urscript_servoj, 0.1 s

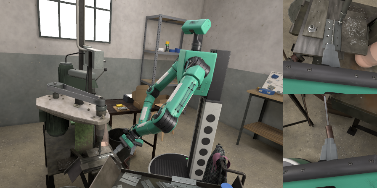R joints 40 3 -114 54 -26 -4 -99, 433 140 1, 21 68 -70, 96 -29 1, 0. L joints 35 43 -90 91 -11 -75 -59, 527 329 126, 65 43 -63, 56 -83 2, 0. Torso joints 652. Base. Camera 325 1344 836, 6 -96 -27, -99 -9 9
servoj([0.6996, 0.0508, -1.9943, 0.9458, -0.4493, -0.0732, -1.7308]) # right
rq_move(255) # right
servoj([0.6050, 0.7418, -1.5716, 1.5967, -0.1869, -1.3117, -1.0229]) # left
rq_move(255) # left
set_torso([0.652])
set_base([0.000, 0.000, 0.0000])

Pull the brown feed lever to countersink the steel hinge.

servoj([0.6788, 0.0164, -1.9971, 0.8687, -0.4481, -0.0443, -1.7288]) # right
servoj([0.6082, 0.7433, -1.5701, 1.5965, -0.1817, -1.3087, -1.0271]) # left
set_torso([0.651])
set_base([0.000, 0.000, -0.0004])
